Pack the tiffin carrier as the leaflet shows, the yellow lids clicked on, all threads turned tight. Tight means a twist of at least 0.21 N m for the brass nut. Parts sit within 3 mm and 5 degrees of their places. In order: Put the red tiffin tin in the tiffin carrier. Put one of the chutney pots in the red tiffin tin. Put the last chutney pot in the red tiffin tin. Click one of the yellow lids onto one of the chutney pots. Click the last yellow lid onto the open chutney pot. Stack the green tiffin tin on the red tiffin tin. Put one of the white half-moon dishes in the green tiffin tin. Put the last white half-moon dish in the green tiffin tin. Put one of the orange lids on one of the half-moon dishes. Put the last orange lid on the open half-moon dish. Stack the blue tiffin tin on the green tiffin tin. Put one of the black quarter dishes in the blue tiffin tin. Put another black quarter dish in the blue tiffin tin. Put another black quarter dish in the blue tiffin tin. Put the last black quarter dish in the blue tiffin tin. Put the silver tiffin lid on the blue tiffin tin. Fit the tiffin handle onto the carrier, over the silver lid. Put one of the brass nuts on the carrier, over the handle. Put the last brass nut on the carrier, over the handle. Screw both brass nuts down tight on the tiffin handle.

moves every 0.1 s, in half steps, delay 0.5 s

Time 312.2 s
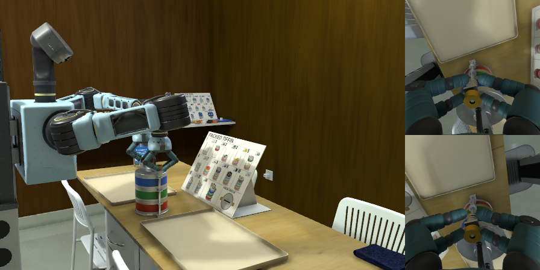C509 R461585574500600501400500508016t519484609i519515609m481519610r481481610e478522499 L443584617500600499600500492015t519516609i519485608m481481611r481519611e377525655

Rm500494497 Lr500493497
R499502497500494500500t500493500i500507500m500501497r500500497 L498502499500494500500t500507500i500493500m500499497r500501497
R501502498500486500500m500502497r500499497 L496502500500486500500r500502497
R505502498498460499500m500503497r500498497 L491500500500460500500m500498497r500503497
R513500497498422499500r500498498 L485498499500422500500m500498498
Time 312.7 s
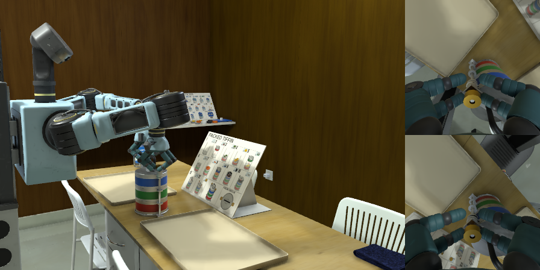C509 R460585574500600500405500531017t519484609i519516609m481518611r481481611e478521500 L444585616500600500595500469016t519516609i519484609m481481611r481519611e378526654

R516498499498388499500m500502499r500498499 L479498498500388500500r500502500
R520498501500370500500m500502501r500498501 L476498495500368500500m500498500r500502501
R520498505500364500500 L478500491502362501500m500498501e490486502
R518498509500362500500 L479500487499362502500r500501501e494484499
R515498514501360498500r500499501 L483498485499362502500m500499501
R512498517501360498500 L485498481500360500500
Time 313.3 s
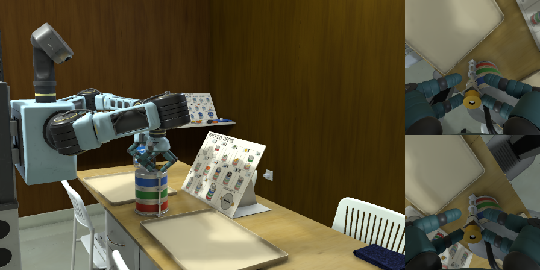C509 R462585574500600500400500504030t519477609i519523609m481521608r481479608e478522499 L443585617501600500600499496030t519523609i519477609m481479608r481521608e376526655

R508500515501384498500 L488498483500384500500
R504498509500426500500 L493500487500426500500
hold
hold
hold
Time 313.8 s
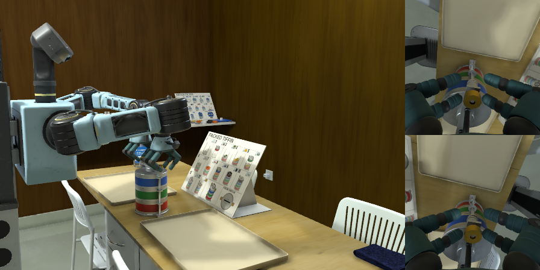C509 R466585576500600500449500414030t519477609i519523609m481523609r481477609e479526501 L439585614500600500551500586030t519523609i519477609m481477609r481523609e374523655

L498498499
Rt500505500i500495500m500495501r500505500 Lt500495500i500505500m500505500r500495500
L498498499500504500500
Rt500505500i500495500m500495500r500505500 L498498499500506500500t500495500i500505500r500495500
R498500499501502498500t500501498i500497498m500497498r500503498 L498500499500508500500t500498500i500502500m500500501r500498500
